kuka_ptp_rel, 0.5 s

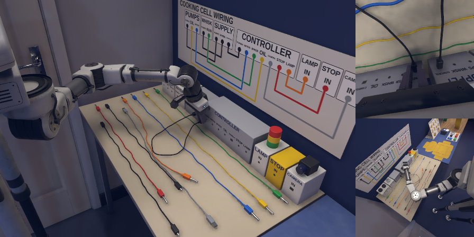R joints -54 84 86 101 -70 -81 -47, 827 34 58, 34 0 -94, 0 100 0, 13. Torso joints 580. Base. Camera 238 -749 715, 43 71 -56, 86 -52 0

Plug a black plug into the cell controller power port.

PTP_REL {A1 1.29, A2 -0.02, A3 0.15, A4 -2.39, A5 0.38, A6 1.22, A7 0.93}
GRIP(0.0)
SET_torso({t1 0.8})
SET_base({forward -0.3, left 0.0, turn_left 0.01})
